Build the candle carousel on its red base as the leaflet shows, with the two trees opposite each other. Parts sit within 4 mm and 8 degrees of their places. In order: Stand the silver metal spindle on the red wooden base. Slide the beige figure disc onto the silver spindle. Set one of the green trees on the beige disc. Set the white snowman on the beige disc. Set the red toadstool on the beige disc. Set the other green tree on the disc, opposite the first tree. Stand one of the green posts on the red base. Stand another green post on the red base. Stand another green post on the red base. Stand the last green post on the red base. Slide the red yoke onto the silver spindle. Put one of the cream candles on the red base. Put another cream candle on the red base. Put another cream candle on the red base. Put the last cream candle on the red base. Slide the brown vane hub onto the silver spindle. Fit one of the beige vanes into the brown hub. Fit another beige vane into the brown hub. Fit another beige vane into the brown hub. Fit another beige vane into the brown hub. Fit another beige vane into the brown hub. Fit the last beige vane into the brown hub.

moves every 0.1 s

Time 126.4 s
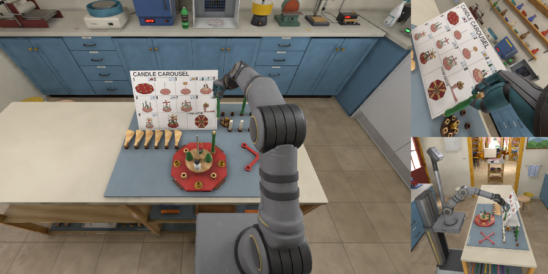C552 R515625407498600509449491586009t513529604i521548606m505552605e537564307 E500552

R447499445499478505500
R448499444500479505500
R450500442501479505500
R452501440501480504500
R453503440502481503500
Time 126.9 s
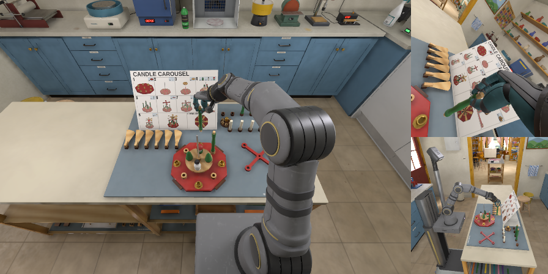C552 R495625385490599509428487569009t513529604i521548606m505552605e538555296 E500552

R454508441502481502500
R457513445501482501500
R467519457501485500500
R477522471500488500500
R488518484
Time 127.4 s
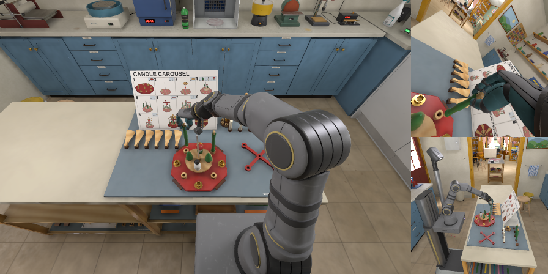C552 R481631367488599508416485552008t513529604i521548606m505552605e538551289 E500552

hold
hold
hold
hold
R501503499501499500500
R502507498
